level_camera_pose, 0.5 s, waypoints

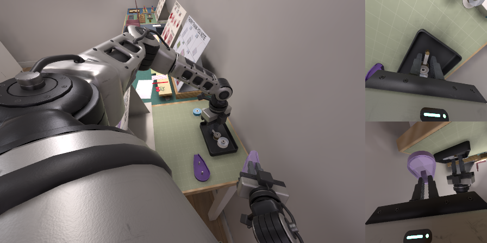R 227 456 234, 24 41 88, -97 0 26, 11. L 132 516 441, 0 100 0, 86 0 51, 22. Base. Head 53 47. Camera 543, 0 73 69, 100 0 0
R557614309524541588403500526011 L533629360500600500586500551022 B500500500 E500500

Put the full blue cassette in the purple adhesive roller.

R557614309524541588403500526000 L533626360500600500586500551024
